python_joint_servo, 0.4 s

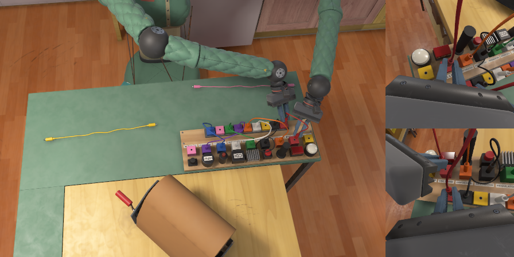R joints 104 -20 -108 69 64 -62 83, 798 500 84, 68 20 -71, 31 -95 2, 13. L joints 111 72 -117 95 106 -38 -15, 876 537 88, 62 -36 -70, -50 -87 0, 13. Torso joints 539. Base. Camera 1468 -5 1451, -43 7 -90, 11 99 2
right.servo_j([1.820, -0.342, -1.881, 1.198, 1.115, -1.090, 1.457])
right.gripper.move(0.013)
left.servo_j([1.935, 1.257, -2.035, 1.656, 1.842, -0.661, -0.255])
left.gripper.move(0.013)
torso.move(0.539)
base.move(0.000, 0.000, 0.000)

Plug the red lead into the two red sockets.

right.servo_j([1.812, -0.340, -1.891, 1.212, 1.078, -1.078, 1.496])
right.gripper.move(0.000)
left.servo_j([1.914, 1.258, -2.031, 1.654, 1.848, -0.639, -0.267])
left.gripper.move(0.000)
